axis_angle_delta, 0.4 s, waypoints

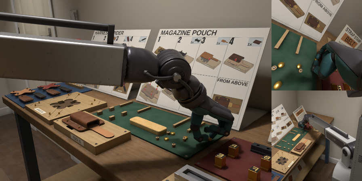R 845 -374 3, 0 1 -100, 96 -26 0, 0, tips 18 37 104, 20 57 104, 6 33 77, -8 29 70, -17 30 61. Base. Camera 385 -740 306, 54 80 -28, 82 -57 -6

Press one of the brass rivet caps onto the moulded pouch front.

position: -1.1 1.0 4.4; thumb: 0.0 0.2 -0.1; index: 0.0 -0.4 -0.3; middle: 0.0 0.0 -0.3; ring: 0.0 0.0 -0.4; little: 0.1 0.0 0.0
base: 0.0 0.0 0.0
